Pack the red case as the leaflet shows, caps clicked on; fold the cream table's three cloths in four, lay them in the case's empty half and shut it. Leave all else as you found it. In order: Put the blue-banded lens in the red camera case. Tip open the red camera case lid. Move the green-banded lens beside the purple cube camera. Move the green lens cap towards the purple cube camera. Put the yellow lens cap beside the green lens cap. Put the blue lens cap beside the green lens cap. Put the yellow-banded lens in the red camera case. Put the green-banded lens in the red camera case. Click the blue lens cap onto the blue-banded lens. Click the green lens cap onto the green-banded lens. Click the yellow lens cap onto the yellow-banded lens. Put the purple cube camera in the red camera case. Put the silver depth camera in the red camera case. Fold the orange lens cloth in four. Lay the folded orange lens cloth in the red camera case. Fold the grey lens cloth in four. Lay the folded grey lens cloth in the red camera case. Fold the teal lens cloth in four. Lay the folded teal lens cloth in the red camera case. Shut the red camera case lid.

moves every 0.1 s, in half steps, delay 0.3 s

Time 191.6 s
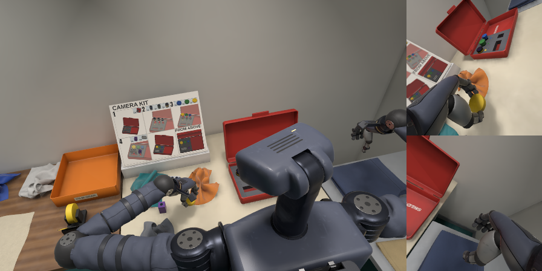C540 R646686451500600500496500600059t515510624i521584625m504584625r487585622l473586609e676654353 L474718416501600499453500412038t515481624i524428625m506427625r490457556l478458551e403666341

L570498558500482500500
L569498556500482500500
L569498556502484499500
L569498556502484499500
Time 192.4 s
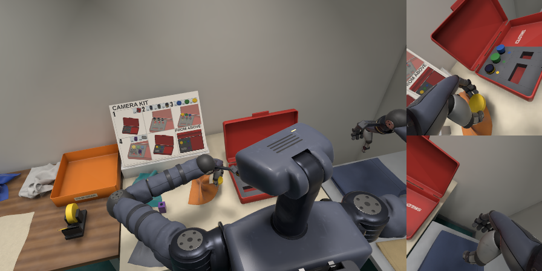C540 R646686450500600500496500600059t515510624i521584625m504584625r487585622l473586609e676654353 L504718441500600499477499403038t515481624i524428625m506427625r490457556l478458551e425674381

L568498554500484500500
L564508552500486500500
L554526546503488501500
L537538530503490501500
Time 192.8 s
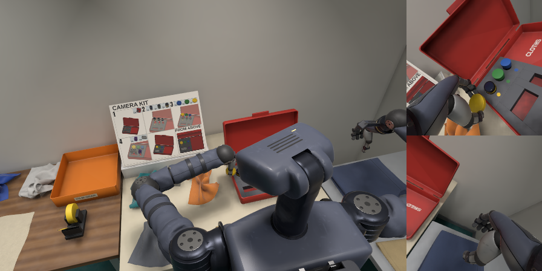C540 R646686451500600500496500600059t515510624i521584625m504584625r487585622l473586609e676654353 L519718453501600499489499401038t515481624i524428625m506427625r490457556l478458551e442675395

L516540512
L501530502
L497514499
hold
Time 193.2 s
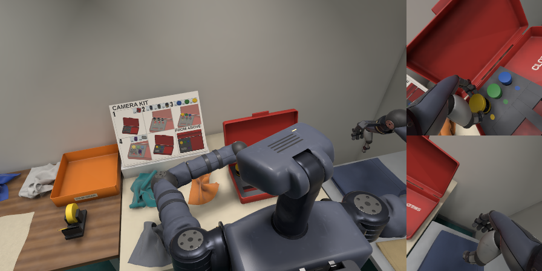C540 R647686451500600500496500600059t515510624i521584625m504584625r487585622l473586609e676654353 L528725460500600499495499400038t515481624i524428625m506427625r490457556l478458551e453679399

hold
hold
L499502498
L501504497e498494501
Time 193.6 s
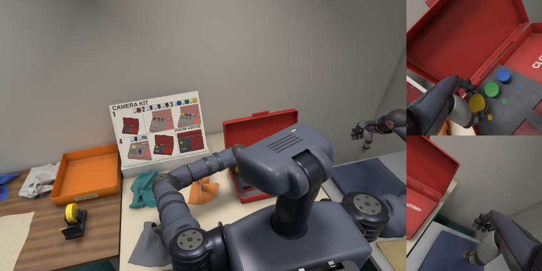C540 R646686451500600500496500600059t515510624i521584625m504584625r487585622l473586609e676654353 L527726460500600500495500400038t515481624i524428625m506427625r490457556l478458551e453680399

L502506499
L500504500
L500504500
L500504500
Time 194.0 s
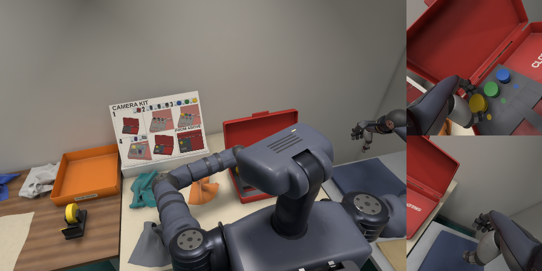C540 R646686451500600500496500600059t515510624i521584625m504584625r487585622l473586609e676654353 L528727460500600500495500400038t515481624i524428625m506427625r490457556l478458551e453679399

L500506500t500483497
L500506500
L499506498
L499506498
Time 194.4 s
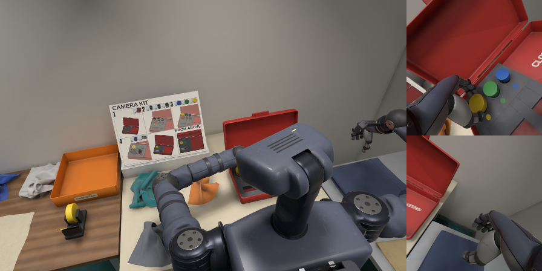C540 R646686451500600500496500600059t515510624i521584625m504584625r487585622l473586609e676654353 L528728460500600500495500400038t515481624i524428625m506427625r490457556l478458551e453679399

hold
hold
Lt502479496i499511498m500511497
L500508500t503470491i498515496m499515494
L500510500t503469491i498516496m499516494
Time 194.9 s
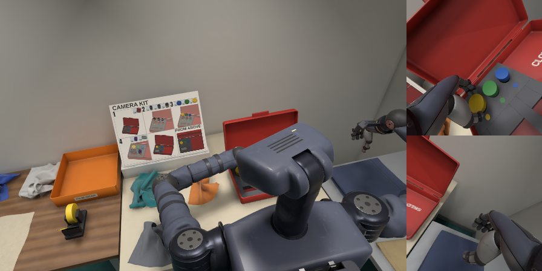C540 R646686450500600500496500600059t515510624i521584625m504584625r487585622l473586609e676654353 L528729460500600500495500400038t514481624i524428625m506427625r490457556l478458551e453680398

L499512498t503467490i498516496m499516495
L499514498i498516496
hold
L499514498
L499514498
